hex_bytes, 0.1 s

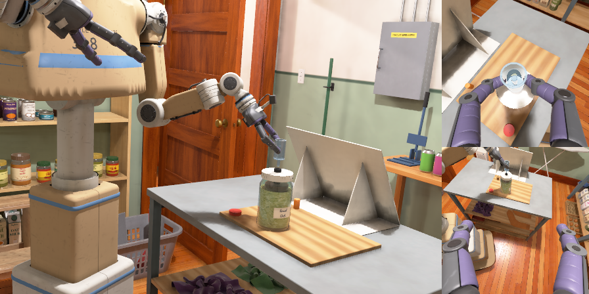R -198 32 920, 61 60 52, 70 -10 -71, 126, tips 0 -74 146, 0 74 147. L 188 278 1370, 63 74 -24, -35 0 -94, 26, tips 0 20 145, 0 -22 146. Base. Camera 530, 1 20 98, 100 -7 0

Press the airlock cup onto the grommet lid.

8008008008008008000008008008008008008007EC80581280B7F980AE8E800800800800800800800800800
